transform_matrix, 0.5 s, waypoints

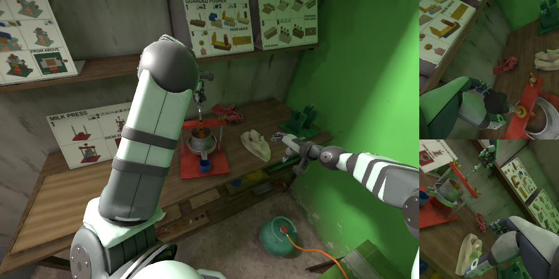R 625 84 245, 21 36 -91, 47 78 41, 81, tips 13 -10 103, 18 89 104, 3 90 105, -11 90 102. L 577 455 381, -1 -3 -100, -90 -44 2, 46, tips 13 -8 105, 20 -67 105, 6 -67 105, -8 -36 47. Base. Head 37 44. Camera 122 52 704, 57 44 -69, 61 -80 0
right matrix: -0.859 0.468 0.207 0.625 0.511 0.782 0.355 0.084 0.005 0.411 -0.912 0.245; gripper: 0.081; thumb: 0.013 -0.010 0.103; index: 0.018 0.089 0.104; middle: 0.003 0.090 0.105; ring: -0.011 0.090 0.102
left matrix: 0.441 -0.897 -0.010 0.577 -0.897 -0.441 -0.027 0.455 0.020 0.021 -1.000 0.381; gripper: 0.046; thumb: 0.013 -0.008 0.105; index: 0.020 -0.067 0.105; middle: 0.006 -0.067 0.105; ring: -0.008 -0.036 0.047
base: 0.000 0.000 0.000
head: 0.651 0.760

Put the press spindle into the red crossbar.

right matrix: -0.859 0.468 0.206 0.625 0.511 0.782 0.356 0.083 0.005 0.411 -0.911 0.246
left matrix: 0.441 -0.897 -0.010 0.579 -0.897 -0.441 -0.028 0.455 0.020 0.021 -1.000 0.369; gripper: 0.032; thumb: 0.014 -0.026 0.102; index: 0.019 -0.057 0.104; middle: 0.005 -0.058 0.103; ring: -0.008 -0.035 0.048
